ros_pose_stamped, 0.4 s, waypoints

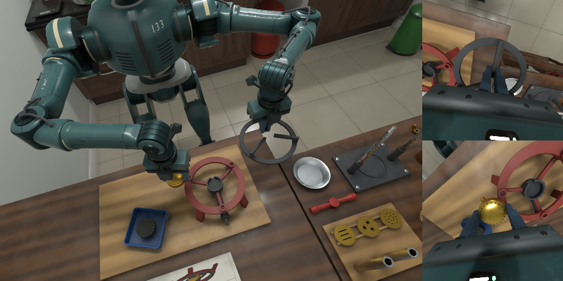R 488 -12 891, 0 0 -100, 33 94 0, 57. L 425 294 912, -1 1 -100, -2 100 1, 8. Base. Camera 797 62 1491, -55 9 -83, 28 96 -9
right_pose: {position: {x: 0.4882, y: -0.0123, z: 0.8905}, orientation: {x: 0.169, y: 0.986, z: -0.002, w: 0.001}}
right_gripper: {position: 0.0566}
left_pose: {position: {x: 0.4249, y: 0.2937, z: 0.9118}, orientation: {x: 0.009, y: -1.000, z: -0.003, w: 0.004}}
left_gripper: {position: 0.0078}
base: {forward: 0.0000, left: 0.0000, turn_left: 0.000}

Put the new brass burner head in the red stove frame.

right_pose: {position: {x: 0.5134, y: 0.0741, z: 0.8855}, orientation: {x: 0.233, y: 0.972, z: 0.001, w: 0.005}}
right_gripper: {position: 0.0440}
left_pose: {position: {x: 0.4243, y: 0.2935, z: 0.9131}, orientation: {x: 0.009, y: -1.000, z: -0.003, w: 0.003}}
left_gripper: {position: 0.0007}
base: {forward: 0.0001, left: 0.0003, turn_left: 0.000}
